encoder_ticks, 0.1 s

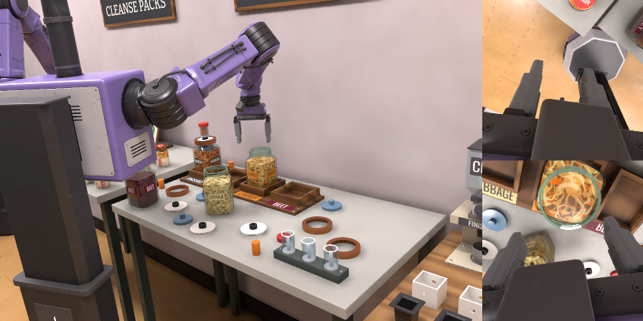R joints 124 41 38 89 -40 -77 45, 557 -290 200, 0 0 -100, 12 -99 0, 94. L joints 169 0 -16 129 17 -48 -7, 380 330 262, 0 0 -100, 0 -100 0, 46. Torso joints 800. Base. Camera -824 -778 593, 89 35 -30, 34 -94 -9
3459,2515,2484,3061,1589,1173,2562,94,3973,2048,1868,3516,2241,1507,1973,46,800,0,0,2048

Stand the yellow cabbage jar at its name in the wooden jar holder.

3537,2557,2454,3227,1541,1196,2659,94,3974,2048,1868,3516,2241,1506,1974,46,800,0,0,2048
